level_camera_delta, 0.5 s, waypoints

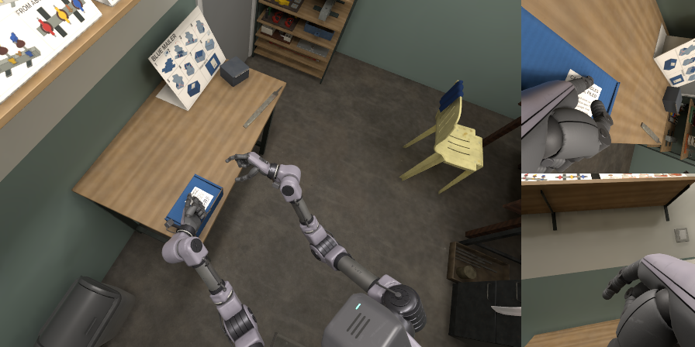R -11 919 440, -87 45 -18, -43 -56 70, 46, tips 15 5 124, 24 88 125, 5 44 75, -11 40 66, -27 38 59. L -114 953 335, 64 -11 76, 44 -77 -47, 0, tips 31 -83 87, 31 -147 92, 5 -40 64, -11 -38 59, -27 -36 54. Base. Camera 1940, 9 90 42, 99 -10 0

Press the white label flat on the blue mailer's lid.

R501501498500500500501t500500500i500500500m500500500r500500500l500500500 L515508494497501495500i501497494m500500501r500500501l500500500 B500500500
